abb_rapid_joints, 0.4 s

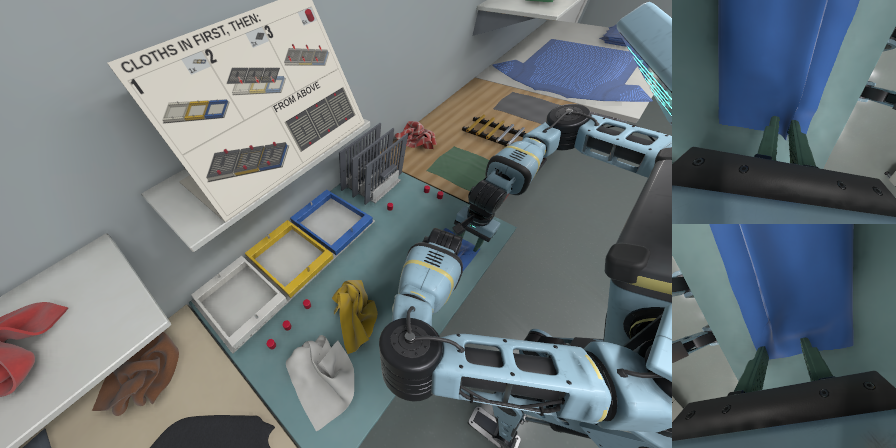R joints 108 23 -104 106 80 -76 -5, 428 -61 15, 0 0 -100, 100 0 0, 46. L joints 108 39 -103 114 78 -77 -13, 428 158 20, 0 1 -100, -100 0 0, 15. Torso joints 428. Base. Camera 282 596 821, 50 -42 -76, -71 -69 -9
T_ROB_R: MoveAbsJ [108.3,22.8,-103.8,106.0,80.0,-76.3,-5.1], vmax, fine, tool0;
T_ROB_R: g_MoveTo 45.8;
T_ROB_L: MoveAbsJ [107.9,39.2,-102.8,113.9,78.4,-77.2,-13.2], vmax, fine, tool0;
T_ROB_L: g_MoveTo 15.1;
Set_torso [428.0];
Set_base [0.0,0.0,0.0];

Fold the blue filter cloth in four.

T_ROB_R: MoveAbsJ [108.2,22.8,-104.0,105.9,79.9,-76.2,-5.1], vmax, fine, tool0;
T_ROB_R: g_MoveTo 46.0;
T_ROB_L: g_MoveTo 10.0;
Set_base [0.0,0.3,0.0];
